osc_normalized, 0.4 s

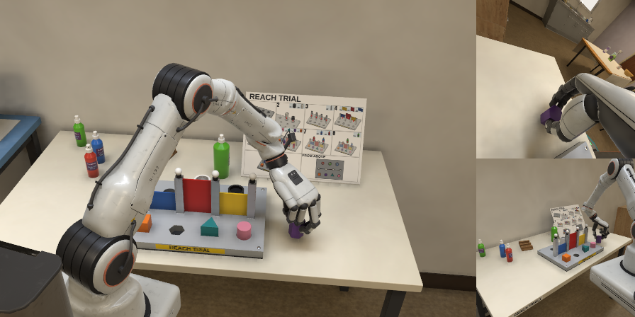R 589 -308 820, 2 -1 -100, -45 -89 0, 34, tips 21 37 176, 33 92 178, 9 92 177, -14 57 88, -30 56 79. Base. Camera -462 -430 1736, 80 24 -56, 30 -95 2

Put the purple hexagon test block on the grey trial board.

[-0.211, 0.176, 0.318, 0.003, 0.005, 0.026, 0.73, 0.000, 0.000, 0.000, 0.004, -0.007, -0.002, 0.000, 0.000, 0.000, -0.005, 0.007, -0.025, -0.003, 0.006, -0.017, 0.000, 0.000, 0.000]
